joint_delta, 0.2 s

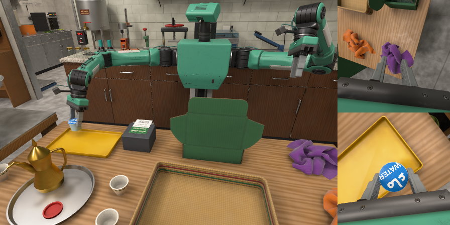R joints 96 66 -96 81 78 -74 46, 683 -566 74, 31 -16 -94, -48 -88 -1, 56. L joints 97 57 -60 100 -91 106 -49, 597 347 314, 36 -9 -93, -93 1 -37, 30. Torso joints 495. Base. Camera 1366 11 529, -87 -17 -47, -18 98 -2

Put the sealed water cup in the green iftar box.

R517490522537514471466497 L499500500500500500500500 B500500500
